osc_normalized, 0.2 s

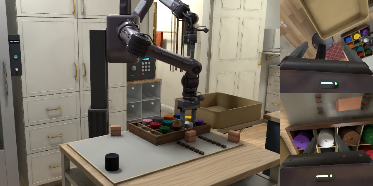R 377 -421 68, 0 0 -100, -84 -55 0, 59. L 441 -55 373, 0 0 -100, 0 -100 0, 110. Base. Camera 108 -1868 523, 2 98 -21, 100 -2 1

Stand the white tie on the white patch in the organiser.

[0.000, 0.000, 0.000, 0.000, 0.000, 0.000, -0.18, 0.000, 0.000, 0.000, 0.000, 0.000, 0.000, -1.00, 0.000, 0.000, 0.000]
